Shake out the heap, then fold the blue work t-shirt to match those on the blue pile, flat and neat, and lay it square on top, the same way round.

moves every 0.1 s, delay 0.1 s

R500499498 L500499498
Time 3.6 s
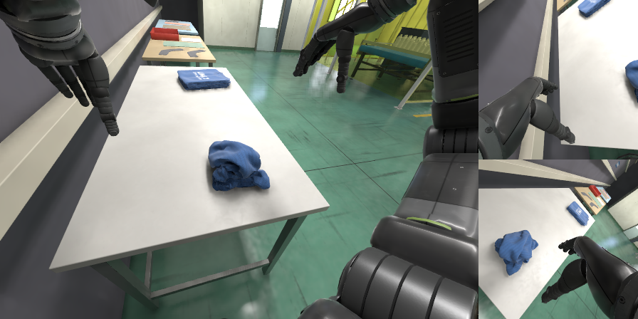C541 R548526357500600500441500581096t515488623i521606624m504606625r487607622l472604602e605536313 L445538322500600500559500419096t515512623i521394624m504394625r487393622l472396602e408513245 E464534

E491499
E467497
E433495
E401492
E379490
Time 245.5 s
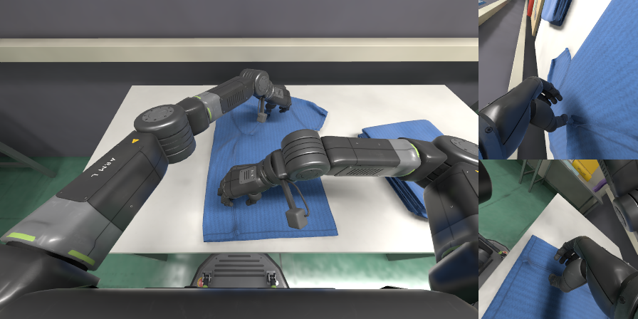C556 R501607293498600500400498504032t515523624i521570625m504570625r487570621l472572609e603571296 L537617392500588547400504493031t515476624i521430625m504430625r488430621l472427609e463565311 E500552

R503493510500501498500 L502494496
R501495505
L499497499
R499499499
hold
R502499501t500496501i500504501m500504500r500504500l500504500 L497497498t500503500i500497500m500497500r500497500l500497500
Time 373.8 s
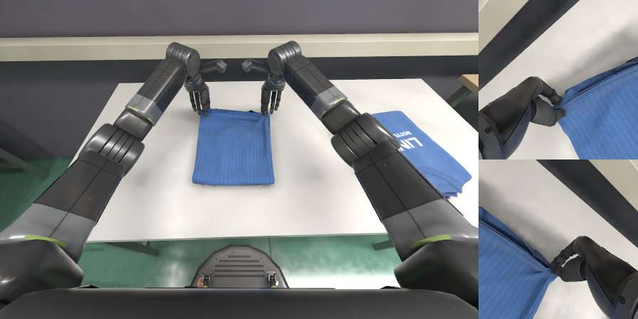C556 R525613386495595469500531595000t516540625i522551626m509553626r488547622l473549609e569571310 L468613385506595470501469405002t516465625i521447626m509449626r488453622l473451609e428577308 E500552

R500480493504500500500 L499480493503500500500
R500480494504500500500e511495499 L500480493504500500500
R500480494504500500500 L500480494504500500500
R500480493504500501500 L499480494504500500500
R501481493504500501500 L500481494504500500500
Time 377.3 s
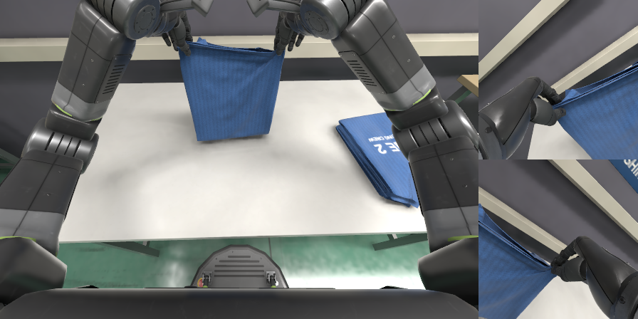C555 R526550372494591540499460592000t515540625i522551626m509553626r488547622l473549609e591560307 L467547372505590544501544410002t516463624i522445627m506447627r488453622l473451609e411568306 E500552

L500511498
hold
hold
hold
hold
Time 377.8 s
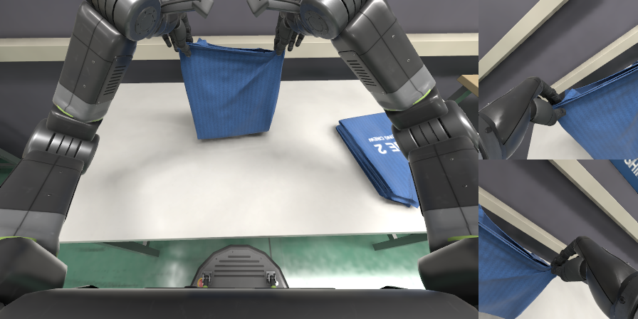C555 R526550372494591540499460592000t515540625i522551626m509553626r488547622l473549609e591560307 L467550372505591540501540409002t516463624i522445627m506447627r488453622l473451609e411569305 E500552

hold
hold
hold
hold
hold
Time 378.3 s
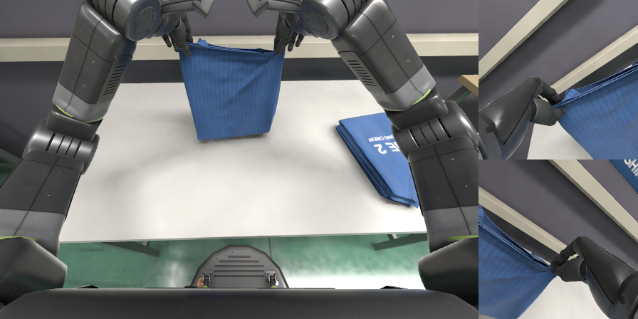C555 R526550372494591540499460592000t515540625i522551626m509553626r488547622l473549609e591560307 L467550372505591540501540409002t516463624i522445627m506447627r488453622l473451609e411569305 E500552

hold
hold
hold
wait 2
R500496499 L500496498
R500489498e491503500 L500489498e508498500
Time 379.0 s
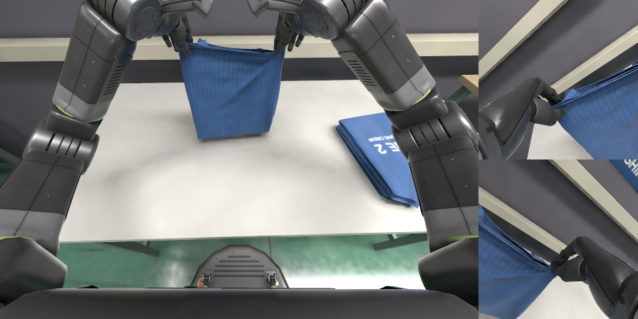C555 R526550372494591540499460592000t515540625i522551626m509553626r488547622l473549609e590559307 L467550372505591540501540409002t516463624i522445627m506447627r488453622l473451609e411569306 E500552

R500480497501500500500e485502499 L500479498e514493498
R500474497e483495498 L500473497e515487497
R500473498e483491498 L500473498e514485498
R500475500e485490498 L500476499e512485498
R500479501e487490498 L500479500e511486497
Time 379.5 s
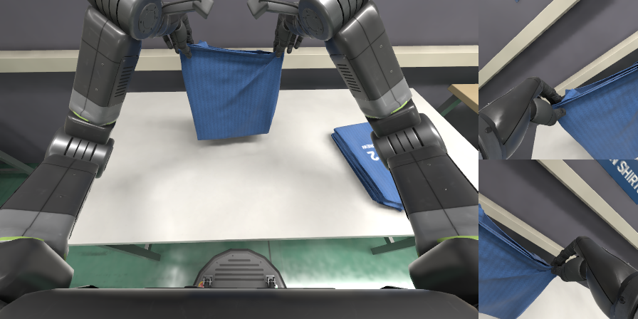C554 R526548375494591541499459591000t515540625i522551626m509553626r488547622l473549609e582567310 L467549375505591541501541409002t516463624i522445627m506447627r488453622l473451609e418572309 E500552

R500483500e487492497 L500483500e511489496
R500489499e487497496 L500488500e510494495
Re489503497 Le508500497
R500499499500500500500
hold
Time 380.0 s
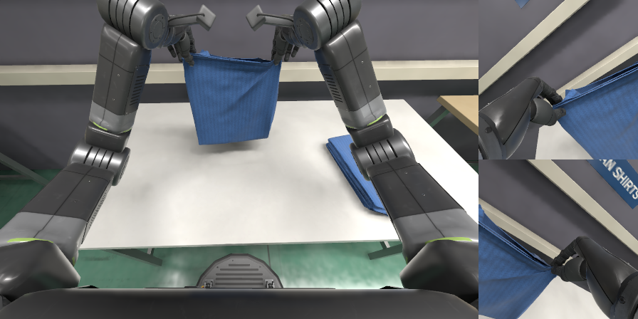C552 R525552378494591540499459591000t515540625i522551626m509553626r488547622l473549609e577575311 L467552378505591540500540408002t516463624i522445627m506447627r488453622l473451609e423579309 E500552

hold
hold
R500498498
hold
hold
L500499499
